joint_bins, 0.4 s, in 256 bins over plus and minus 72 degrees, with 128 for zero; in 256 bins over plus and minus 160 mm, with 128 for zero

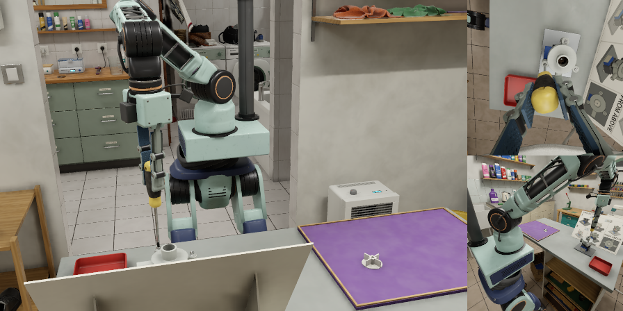R joints 60 50 67 77 -46 82 -109, 547 -226 273, 0 -1 -100, 92 40 -1, 30. Torso joints 400. Base. Camera 1452 -251 636, -92 20 -34, 22 97 -2

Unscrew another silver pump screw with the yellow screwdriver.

127 124 123 127 134 126 153 0 128 128 128 128
